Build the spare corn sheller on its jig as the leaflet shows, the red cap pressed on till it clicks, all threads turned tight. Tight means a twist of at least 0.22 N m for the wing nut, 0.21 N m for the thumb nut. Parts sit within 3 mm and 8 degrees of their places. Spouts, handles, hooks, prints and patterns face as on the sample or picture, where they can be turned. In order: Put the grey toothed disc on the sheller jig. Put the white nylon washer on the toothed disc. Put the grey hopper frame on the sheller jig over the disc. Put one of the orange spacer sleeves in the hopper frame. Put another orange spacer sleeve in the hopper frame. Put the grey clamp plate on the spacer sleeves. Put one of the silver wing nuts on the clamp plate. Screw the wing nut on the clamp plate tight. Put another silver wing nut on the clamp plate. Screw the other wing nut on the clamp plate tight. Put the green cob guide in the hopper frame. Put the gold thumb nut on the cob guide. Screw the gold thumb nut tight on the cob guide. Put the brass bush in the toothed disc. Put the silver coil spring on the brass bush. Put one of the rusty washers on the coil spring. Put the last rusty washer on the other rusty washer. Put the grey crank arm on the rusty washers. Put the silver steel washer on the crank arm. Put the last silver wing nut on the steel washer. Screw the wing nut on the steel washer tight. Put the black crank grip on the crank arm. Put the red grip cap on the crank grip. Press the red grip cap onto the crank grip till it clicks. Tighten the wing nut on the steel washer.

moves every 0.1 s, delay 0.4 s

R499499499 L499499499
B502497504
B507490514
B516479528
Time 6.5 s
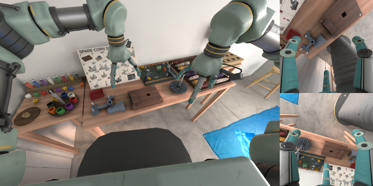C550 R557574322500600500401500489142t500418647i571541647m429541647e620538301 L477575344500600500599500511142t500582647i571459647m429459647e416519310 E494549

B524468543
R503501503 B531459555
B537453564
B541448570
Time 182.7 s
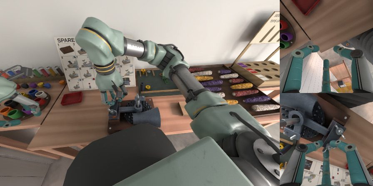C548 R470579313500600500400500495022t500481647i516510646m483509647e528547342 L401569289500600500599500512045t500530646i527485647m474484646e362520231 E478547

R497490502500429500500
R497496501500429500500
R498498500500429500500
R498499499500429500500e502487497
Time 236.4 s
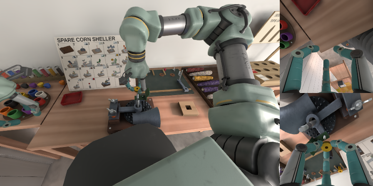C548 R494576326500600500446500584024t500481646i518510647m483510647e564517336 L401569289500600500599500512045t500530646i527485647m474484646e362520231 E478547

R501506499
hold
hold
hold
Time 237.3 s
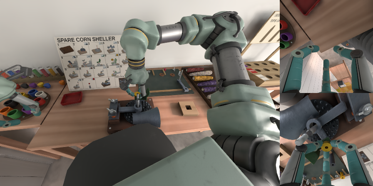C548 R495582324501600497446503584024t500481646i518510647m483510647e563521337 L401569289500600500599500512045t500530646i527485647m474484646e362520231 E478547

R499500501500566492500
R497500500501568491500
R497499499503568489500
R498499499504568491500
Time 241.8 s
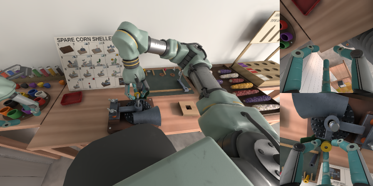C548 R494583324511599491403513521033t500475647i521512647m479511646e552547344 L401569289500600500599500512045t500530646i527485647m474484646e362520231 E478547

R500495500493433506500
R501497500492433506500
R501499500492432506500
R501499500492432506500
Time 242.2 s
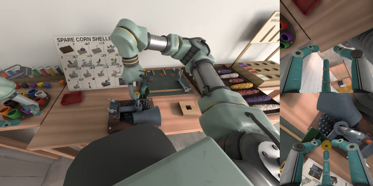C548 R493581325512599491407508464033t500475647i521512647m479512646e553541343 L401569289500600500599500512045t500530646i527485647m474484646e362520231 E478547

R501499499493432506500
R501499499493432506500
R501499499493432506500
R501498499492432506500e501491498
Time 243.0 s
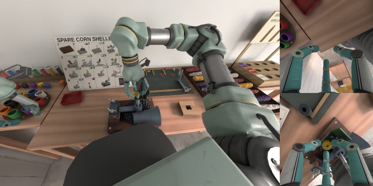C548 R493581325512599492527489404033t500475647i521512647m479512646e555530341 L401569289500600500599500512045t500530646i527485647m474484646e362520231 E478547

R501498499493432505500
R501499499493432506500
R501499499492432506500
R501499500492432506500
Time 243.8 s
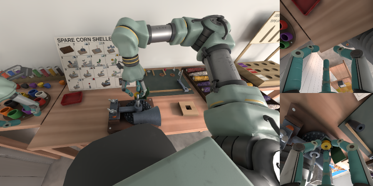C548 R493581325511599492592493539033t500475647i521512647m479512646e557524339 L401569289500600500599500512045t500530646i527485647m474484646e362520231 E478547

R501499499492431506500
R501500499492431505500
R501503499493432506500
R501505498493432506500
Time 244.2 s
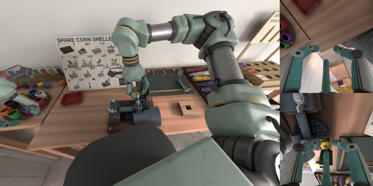C548 R493581325511599492546503589033t500475647i521512647m479512646e557521338 L401569289500600500599500512045t500530646i527485647m474484646e362520231 E478547

R502506497493432506500
R502505498494444505500
R502502498496465503500
R501500499498485501500
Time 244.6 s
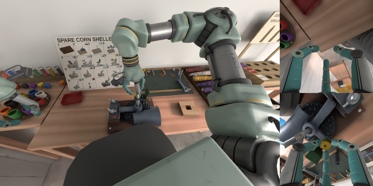C548 R493581325511599491468512594033t500475647i521512647m479512646e557519338 L401569289500600500599500512045t500530646i527485647m474484646e362520231 E478547

hold
hold
hold
Rt500504500i496498500m504498500
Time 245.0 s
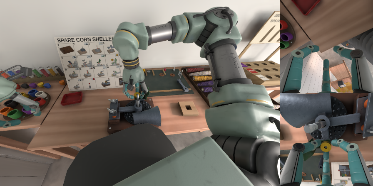C548 R494584324511599491415514552033t500475647i521512647m479512646e557519337 L401569289500600500599500512045t500530646i527485647m474484646e362520231 E478547

Rt500503499i496498499m503499499
Rt500506498i492495497m507496497
Rt500508496i490494495m509495495
R501499499501503500500t500506498i494496497m507496497
R501499499503522498500t500507498i494496497
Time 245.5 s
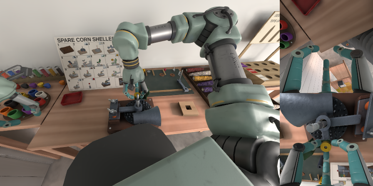C548 R494583324511599491415514550032t500476647i520512647m480511646e557518337 L401569289500600500599500512045t500530646i527485647m474484646e362520231 E478547

R501498499505543497500
R501499500507560495500
R501499500507566495500i493497497m506495497
R500499499507568495500
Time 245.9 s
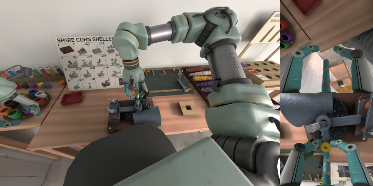C548 R494584324511599491415514551025t500478646i517510646m483510645e557519337 L401569289500600500599500512045t500530646i527485647m474484646e362520231 E478547

R500499499508568495500
R500499499508568494500e498511504
R501499499508568494500
R501499499508568494500
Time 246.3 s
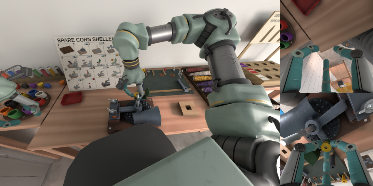C548 R494584324511599491448513584025t500478646i517509646m483510645e557520338 L401569289500600500599500512045t500530646i527485647m474484646e362520231 E478547

R501499500508568494500
R501499499508568494500
R501499499508569495500
R501499499508569495500
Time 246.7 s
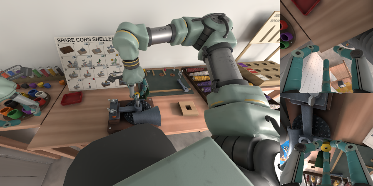C548 R493584324511599492533504594025t500479646i516510645m482511646e557523339 L401569289500600500599500512045t500530646i527485647m474484646e362520231 E478547

R501499499508568495500t500504498i493498497m507493496
R500499499507568494500
R500499499507568494500
R500499499507568494500
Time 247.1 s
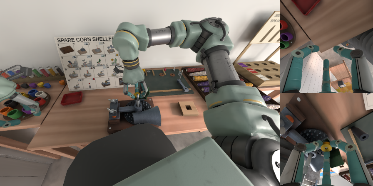C548 R494584324511599492585495552025t500480646i517509645m482511646e557525340 L401569289500600500599500512045t500530646i527485647m474484646e362520231 E478547

R501499499508568494500t500504499i491498497m508492496
R500499499508568494500t500505498i489497495m509492495
R500499499508568494500t500506498i488496495m510491495
R500499499508569494500t500504499i491498497m506493497
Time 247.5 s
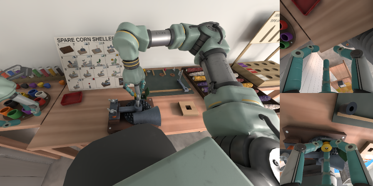C548 R494584324511599492593487466025t500480645i517510646m482511646e556529341 L401569289500600500599500512045t500530646i527485647m474484646e362520231 E478547

R500499499508569494500t500505498i489497495m507493496e496517504
R500499499507568494500t500506498i487497495m508492496
R500500499507568494500t500507497i486496493m509491495
R500499499507568494500
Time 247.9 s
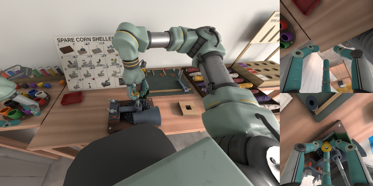C548 R494584324511599492540488409024t500480645i517510646m483511645e556532341 L401569289500600500599500512045t500530646i527485647m474484646e362520231 E478547

R500500500508568494500m509492496
R500499500508568494500t500508497i486497494m508493496
R501499500508568494500
R501499500508568494500
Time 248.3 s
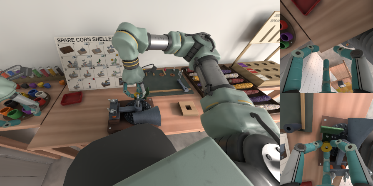C548 R494584324512599491463496407024t500480646i517510646m483510645e554537343 L401569289500600500599500512045t500530646i527485647m474484646e362520231 E478547

R501500500507565495500
R501500500505547496500
hold
hold
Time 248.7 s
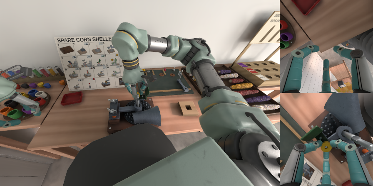C548 R494584324511599491408507461024t500479646i517509646m483509645e553542343 L401569289500600500599500512045t500530646i527485647m474484646e362520231 E478547

hold
hold
Rt500507497i491498496m507496498
R501499499t500502499i497499499m502499499
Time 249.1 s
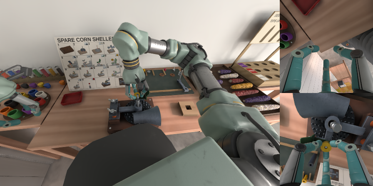C548 R494584324511599491403513520024t500479647i517509646m483509645e552547344 L401569289500600500599500512045t500530646i527485647m474484646e362520231 E478547

Rt500499500i501500500m499500500
Rt500498500i502501500m498501500
Ri501501500
hold
R501499499500497500500
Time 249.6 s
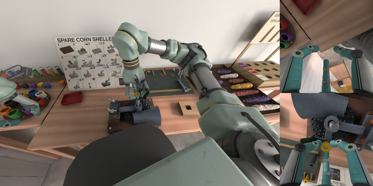C548 R494584324511599491403513521026t500478647i517509646m482509645e552547344 L401569289500600500599500512045t500530646i527485647m474484646e362520231 E478547

R501496500498478502500m501499500
R500494501495457504500
R500492501493440505500e502481498
R500492501493434505500e502481498
R501494500493433506500
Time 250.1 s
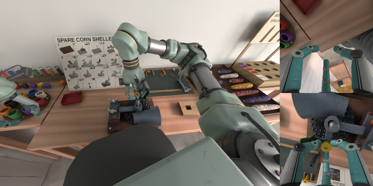C548 R494584324511599491403513519029t500476647i519510646m481510645e552546344 L401569289500600500599500512045t500530646i527485647m474484646e362520231 E478547

R501496500492432506500
R501498500492432506500i501500500m500501500
R501499499492432506500t500499500m499502501
R501499499493432506500i502501500m498502501
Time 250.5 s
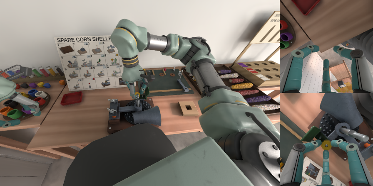C548 R493582325512599491411507455029t500476647i519511646m482509645e553541343 L401569289500600500599500512045t500530646i527485647m474484646e362520231 E478547

R501499499493432506500m498502501
R501499499493432506500i501501501
R501498499492432506500m499501501
R501498499492432505500
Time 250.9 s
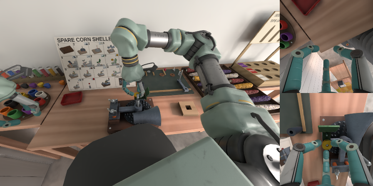C548 R493581325512599491469495405030t500476647i520511646m481510645e554535342 L401569289500600500599500512045t500530646i527485647m474484646e362520231 E478547

R501498499493432506500
R501499500493432506500
R501499499493432506500
R501499499492432505500
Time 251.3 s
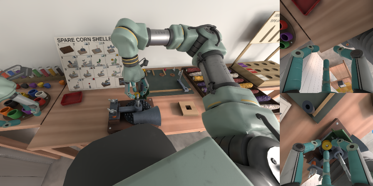C548 R493581325512599492537488408033t500475647i521512647m480512646e555530341 L401569289500600500599500512045t500530646i527485647m474484646e362520231 E478547

R501499499492432506500e500495498
R501499499492432506500
R501499500492432506500
R501499500493432506500
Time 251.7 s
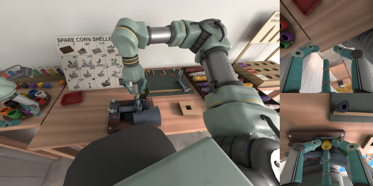C548 R493581325511599492595487472033t500475647i521512647m479512647e556526340 L401569289500600500599500512045t500530646i527485647m474484646e362520231 E478547

R501499499493432506500
R501499499493432506500
R501499499492432506500
R501499500492432505500
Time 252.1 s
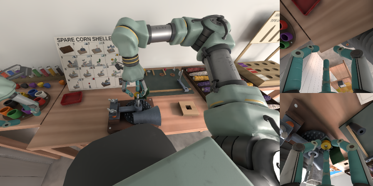C548 R493581325511599492587494549033t500475647i521512647m479512647e557524339 L401569289500600500599500512045t500530646i527485647m474484646e362520231 E478547

R501499500492432506500
R501501499493432506500
R501504498493432506500
R502505497493432506500
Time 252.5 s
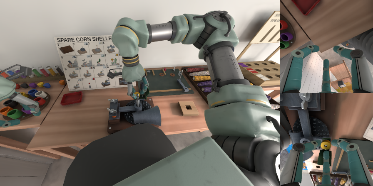C548 R493581325511599492527505596033t500475647i521512647m479512647e557521338 L401569289500600500599500512045t500530646i527485647m474484646e362520231 E478547

R502506497493435505500
R502504498495453504500
hold
hold
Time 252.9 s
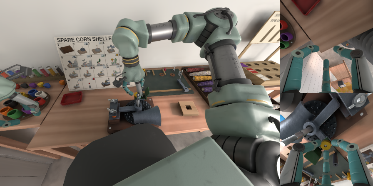C548 R493582325511599491451513586033t500475647i521512647m479512647e557519338 L401569289500600500599500512045t500530646i527485647m474484646e362520231 E478547

hold
R500499499500500500500
hold
Rt500501499i498499499m502499499
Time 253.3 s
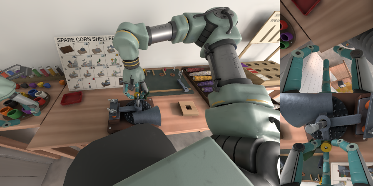C548 R494584324511599491415514550033t500475647i521512647m479512647e557519337 L401569289500600500599500512045t500530646i527485647m474484646e362520231 E478547

Rt500505499i494496498m506497498
Rt500503500i497498500m503498500
Ri498499499m502499499
Rt500504498i494497497m506496497
Rt500508496i489494494m511494494
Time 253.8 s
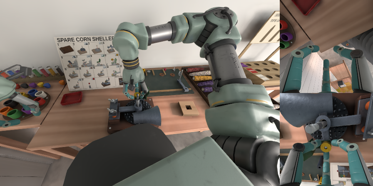C548 R493584324511599491415514550033t500475647i521512647m479512647e557519337 L401569289500600500599500512045t500530646i527485647m474484646e362520231 E478547

R501499500501512499500
R501498500504533497500
R501498500506553496500i491494496m509494496
R501498499507564495500
R501498499507567495500i490496496
R501498499507568494500
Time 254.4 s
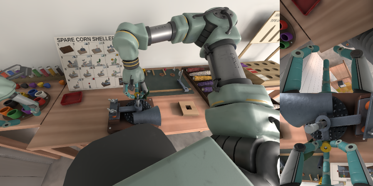C548 R493584324511599491415514550024t500479646i517510645m483510645e557519337 L401569289500600500599500512045t500530646i527485647m474484646e362520231 E478547

R501499499508568494500
R501499499508568494500
R501499498508568494500m509492495
R501499499508568494500
